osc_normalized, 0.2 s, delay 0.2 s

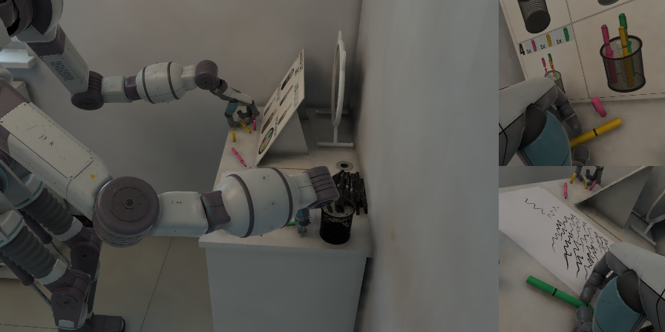R 784 -129 -1, 0 0 -100, 6 100 0, 0, tips 24 44 133, 28 69 134, 9 54 85. L 644 450 0, 4 -10 -99, -92 -39 0, 10, tips 24 -37 133, 26 -80 135, 9 -55 93. Base. Camera 612 -1067 864, 3 82 -57, 100 -5 -2

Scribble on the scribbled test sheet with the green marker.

[0.001, -0.002, 0.064, 0.000, 0.000, 0.000, 1.00, 0.000, 0.000, 0.000, 0.000, 0.000, 0.000, 0.000, 0.000, 0.000, -0.074, -0.057, 0.155, 0.007, 0.000, -0.046, 0.95, 0.000, -0.009, 0.000, 0.003, 0.012, 0.000, 0.000, 0.000, 0.000, 0.000, 0.000, 0.000]
